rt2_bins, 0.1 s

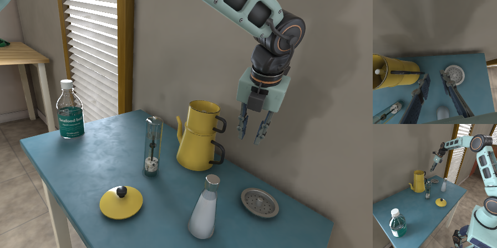R 634 -295 206, 37 2 -93, 4 -100 -1, 32. Base. Camera 97 -380 468, 79 42 -45, 53 -84 14

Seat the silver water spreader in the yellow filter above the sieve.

0 125 118 113 129 127 130 196 128 128 128
